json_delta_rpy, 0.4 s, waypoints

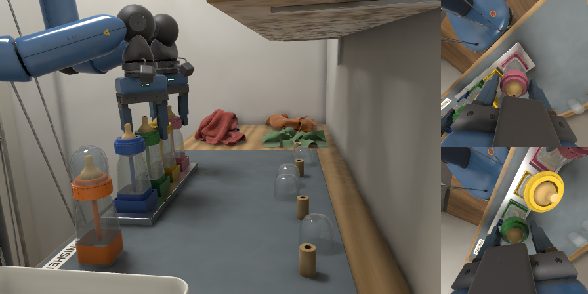R 406 -42 149, 0 0 -100, 76 64 0, 64. L 406 126 148, 0 0 -100, 76 65 0, 64. Base. Camera 700 -765 306, -18 95 -24, 98 17 -5

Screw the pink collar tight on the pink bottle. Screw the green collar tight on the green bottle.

{"right": {"position": {"x": 0.2, "y": 0.0, "z": -0.3}, "rotation": {"roll": 0.0, "pitch": 0.0, "yaw": 0.6}, "grip": 0.56}, "left": {"rotation": {"roll": 0.0, "pitch": 0.1, "yaw": 0.6}, "grip": 0.57}, "base": {"forward": 0.0, "left": -0.1, "turn_left": 0.0}}
